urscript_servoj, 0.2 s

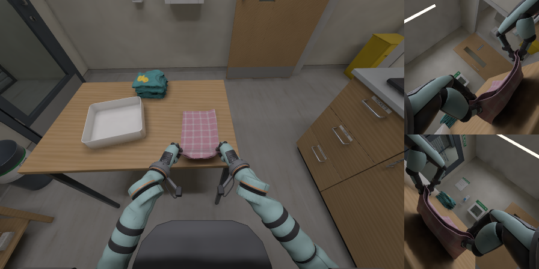R joints 0 18 -35 126 -10 -46 46, 417 -63 904, 59 23 -77, 73 24 64, 0, tips 13 27 104, 18 38 104, 3 36 105. L joints -10 6 -26 127 0 -42 23, 412 85 905, 60 -20 -77, -75 21 -63, 0, tips 14 -27 104, 18 -38 104, 4 -36 105. Torso joints 281. Base. Head 0 48. Camera 113 0 1401, 60 0 -80, 0 -100 0
servoj([-0.0020, 0.3158, -0.6091, 2.1918, -0.1663, -0.8110, 0.8092]) # right
rq_move(255) # right
set_thumb([0.013, 0.027, 0.104]) # right
set_index([0.018, 0.038, 0.104]) # right
set_middle([0.003, 0.036, 0.105]) # right
servoj([-0.1687, 0.1098, -0.4452, 2.2246, -0.0035, -0.7302, 0.3940]) # left
rq_move(255) # left
set_thumb([0.014, -0.027, 0.104]) # left
set_index([0.018, -0.038, 0.104]) # left
set_middle([0.004, -0.036, 0.105]) # left
set_torso([0.281])
set_base([0.000, 0.000, 0.0000])
set_head([0.0013, 0.8362])

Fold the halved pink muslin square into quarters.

servoj([0.0648, 0.3139, -0.5919, 2.2211, -0.0176, -0.9624, 0.8018]) # right
set_thumb([0.017, 0.061, 0.087]) # right
set_index([0.014, 0.016, 0.091]) # right
set_middle([0.005, 0.027, 0.098]) # right
servoj([-0.0835, 0.1432, -0.4490, 2.2520, 0.0564, -0.8942, 0.4982]) # left
set_thumb([0.017, -0.060, 0.087]) # left
set_index([0.014, -0.016, 0.090]) # left
set_middle([0.005, -0.026, 0.098]) # left
set_base([0.000, 0.000, -0.0002])
